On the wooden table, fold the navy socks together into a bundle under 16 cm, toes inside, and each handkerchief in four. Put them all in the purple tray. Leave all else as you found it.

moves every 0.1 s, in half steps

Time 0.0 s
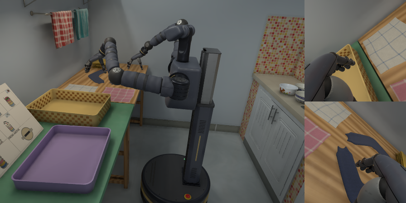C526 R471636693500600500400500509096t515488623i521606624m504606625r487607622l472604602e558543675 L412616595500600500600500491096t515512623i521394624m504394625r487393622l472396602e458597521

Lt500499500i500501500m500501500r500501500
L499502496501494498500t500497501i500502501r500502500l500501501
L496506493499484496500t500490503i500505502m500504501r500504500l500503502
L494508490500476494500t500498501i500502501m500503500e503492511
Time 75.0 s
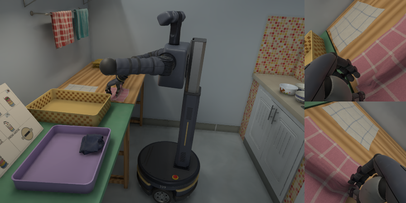C526 R444660656499600500400499499000t515538623i522551625m505550624r488546622l472549609e503620730 L438660605499600500597501476032t515476624i521430626m504430625r487431622l472428610e447585524

Lt500504500l501496499
hold
hold
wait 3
Rt502512496i498491497r500501500 Lt500495500i500505500m500505500r500505500l500505500
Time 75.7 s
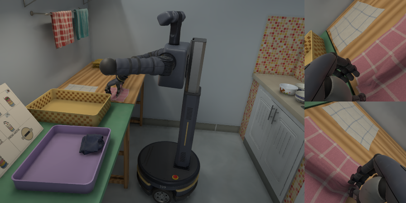C526 R444660656499600500400499499000t515538623i522551625m505550624r488546622l472549609e503620730 L438660605499600500597501476035t515479624i521428626m504428625r488427621l472425609e447585524

Rt501504499i499499499m499504500r499507500l499506500
Rt500495501i499510500m499512501r500515500l499517501 Ll500505500
Rt500490502i500515501m500512501r500517500l500518500 Lr500502500
Rt500488502i500516500m500512501r501511500l501512500 Lt501494499i500504499m500502499
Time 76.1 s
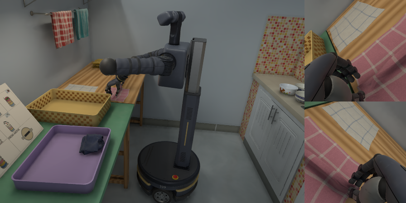C526 R444660656499600500400499499010t515534623i521559625m504560625r487559622l471563610e503620730 L438660605499600500597501476026t515474624i521433626m504433625r488432621l472431609e447585524

Rt500492501i500508500r500508500l501506499 Lt500501500i500501500m500501500
Rt500497500 Lt501495499i500504499m500502499
Lt500502500i500498500m500499500
R498494499 L498492499t500501500m500499500
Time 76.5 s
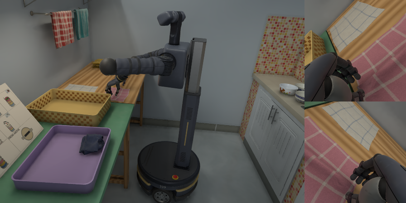C526 R444660656499600500400499499025t515527624i521567625m504566625r487567622l472569609e503620730 L438660605499600500597501476020t515471623i521436625m504435625r488433621l472431609e447585524

R494478500500498500500 L491476502t500502501
R477468502t500506500i500495500m500495500r500494500l500495500 L474468504t500498501i500503501m500504501r500504500l500505500
R449478505500498500500 L445478506498502499500i500504500m500504500
R426494508500498500500i500495500m500495500r500494500l501495500 L421496508t500495500i500505500m500505500r500505500l500505500e501490498
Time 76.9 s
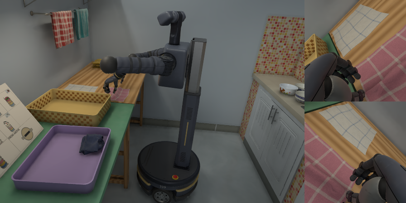C526 R439655656499600500400499498017t515531624i521563626m504563625r487563622l472565609e500618729 L432655606499600500597501475020t515471624i521436626m504436626r488436621l472435609e447582522

R417512509500496500500t500504500i500495500m500495500r500496500l501496500 L413512510501504498500t500495500i500506500m500505500r500505500l501505500e498498508
R430526507t500504499i500497499m500499499 L425524509t500495500e495510511
R462538504500498500500t500501500i500498500m500498500 L457536505t500498500i500501500m500501500r500503500e494518509
R487542501t500503499i500498499l500499500 L485542502501502502500t500493498i500504499m500503499
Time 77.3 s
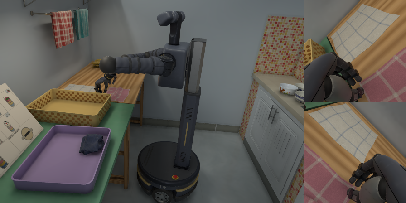C526 R425659657500600500400500496009t515535624i521559625m504560625r487559622l473562609e496619725 L418659607500600500596500474010t515466624i521441626m504441626r488440621l473439609e446584524

R498540499t500499500i500500501 L498542501t499499500i500501500m500501500
R500534500t500504499i500498499m500499499 L500536500
R500528500t500499501i500500501m500499500 L500528500500500500500t500502501i500499500
R494520500t500502499i500498499 L496518501
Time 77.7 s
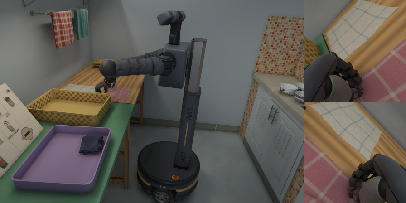C526 R424668658499600500400499495006t515537624i521558625m504558625r487559622l473561609e498622724 L417668607500600500596500473008t515465624i521442626m504442625r488441621l473440609e446589525

R479510503t501507498i500496499m500498500 L479508501
R463504507t500499500i500501500m500501500 L465504501
R450504510t500497502i500503501 L454504501
R448502509t499495502e477490486 L452506502e495494513
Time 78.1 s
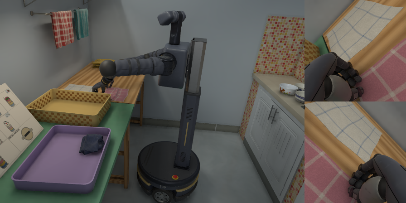C526 R419669658499600500400499495002t515539623i521555624m504556624r487559622l473561609e495622722 L412668608499600500596501473008t515465625i521442625m504442625r488441621l473440609e445589526

R452504508i500504501m500502501e479490486 L454506502
R454506511t499499500i500501500 L456506501
R454506509t499499500m500499500 L456506501t499499500
R463498509m500499500 L465498499
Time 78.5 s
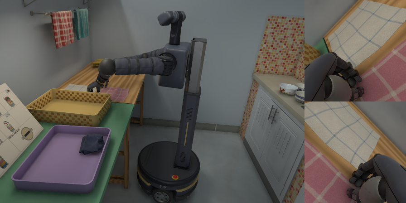C526 R408668660500600500400499495009t516535625i521559625m504559625r487559622l473561609e490620718 L402668609500600500596500473008t516465625i521442625m504442625r488441621l473440609e444588529

R480482505 L482482499m501499500
R495464503 L494464500m500499500
R502456501t500501500 L500456500
R502464501 L502464499
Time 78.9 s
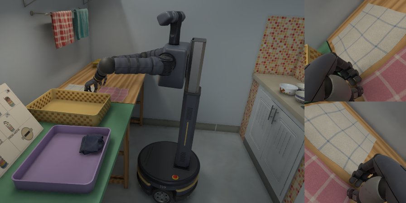C526 R405662661499600500400499495009t515535625i521559625m504558625r487559622l473561609e489618718 L399662608500600500596500473008t515464625i521442625m504441625r488441621l473440609e444585529

R501482498 L500482500
hold
L500500500
hold
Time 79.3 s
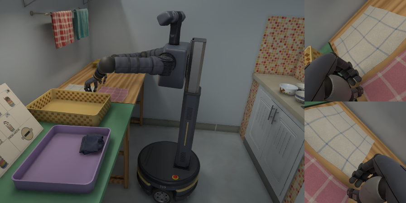C526 R405660661499600500400499495008t515535625i521559625m504558625r487559622l473561609e488617718 L399660608500600500596500473008t515464625i521442625m504441625r488441621l473440609e445584528

R504490501t500493500i500506500m500507500r500507500l500506500 L504490499t500507500i500493500m500494500r500494500l500493500
R511472499t500485500i500515500m500515500r500512500l499513500 L509470498t500515500i500485500m500487500r500491500l499485500e502480499
R528462497t500477500i500520500m500521500r500518500l498521500 L527462499t500523500i500478500m500478500r500478500l499483501e507472489
R562478491500502500500t500478500i500522500m500516500r500520500l500522500 L565480496500498500500t500523500i500478500r500481501l499479500e509486482
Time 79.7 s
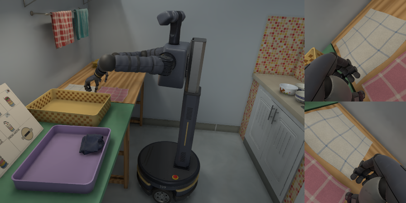C526 R408655660499600500400499495034t515523625i521572625m504571625r487570622l472573610e489615720 L402655608499600500596501473034t515477625i521428625m504429625r488431622l472426610e446581527

R590504486m500515500r500515500 L593504493500496500500m500485500l501485500e508500484
R599522486500504500500r500510499e541514533 L599520493500496500500r500491500l501491499
R588530488e537514526 L587528492500496500500
R568526491e528512518 L567526495
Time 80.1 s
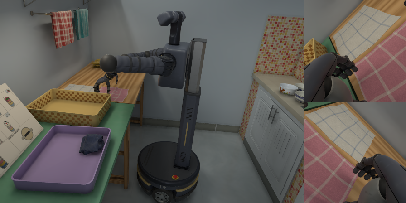C526 R427658658498600500400498498063t515508625i521586625m504586625r487586621l472589609e497617726 L421658607499600501597501476063t515493625i521414625m504414625r488414622l473412609e447582524

R545520493t500499500r500501500 L545520495
R519508497 L521510499
R504502499
hold
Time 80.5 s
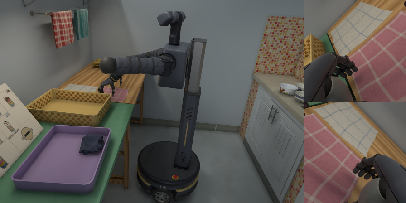C526 R433661657499600500400499498064t515507625i521586625m504586625r487587621l472589609e499619728 L427661606499600501597501476064t515493625i521414625m504414625r488413622l473412609e446584524

hold
R504514499500504500500 L502512501498502499500
R508528500500508500500 L504526501498504499500
R508534500 L502534501500504500500
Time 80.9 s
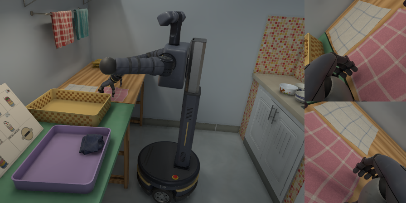C526 R434664657499600500400499501065t515507625i521586625m504586625r487587621l472589609e500621727 L427664606499600500597500475064t515493625i521414625m504414625r488413622l473412609e446585525

R506530502 L500530500
R504526499500502500500 L500524500499502502500
R502518501 L500518500
R500510500 L500510500500500500500
